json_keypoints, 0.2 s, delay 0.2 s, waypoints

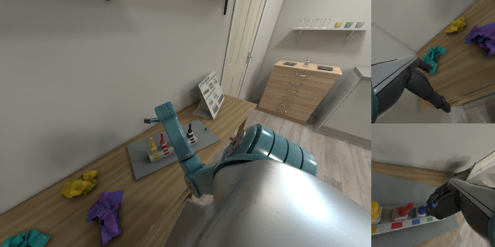R 429 -474 921, 0 0 -100, 38 -93 0, 5, tips 15 35 124, 23 55 125, 6 55 125. L 373 179 914, -6 0 -100, -100 0 6, 96, tips 15 12 123, 21 -106 124, 4 -106 125. Base. Head -60 38. Camera 112 -74 1370, 39 -68 -61, -87 -50 0
{"right": {"points": [429.2, -473.9, 1040.6, 424.7, -462.9, 920.5, 434.0, -485.8, 920.6], "thumb": [15.2, 35.5, 123.8], "index": [23.4, 55.5, 124.6], "middle": [6.3, 55.0, 124.8]}, "left": {"points": [380.4, 179.4, 1034.0, 315.2, 179.5, 917.8, 431.0, 179.4, 910.7], "thumb": [15.1, 12.0, 123.1], "index": [21.2, -105.7, 124.2], "middle": [4.1, -106.2, 125.3]}, "base": [0.0, 0.0, 0.000], "head": [-1.048, 0.662]}

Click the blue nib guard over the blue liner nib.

{"right": {"points": [429.4, -474.3, 1045.0, 425.3, -465.1, 925.0, 433.1, -483.5, 925.0], "thumb": [13.9, 45.9, 120.5], "index": [22.6, 51.9, 123.5], "middle": [6.0, 49.2, 122.3]}, "left": {"points": [381.3, 178.5, 1034.2, 316.1, 179.0, 918.0, 431.9, 178.9, 910.9]}, "base": [-0.2, -0.5, 0.000], "head": [-1.045, 0.663]}
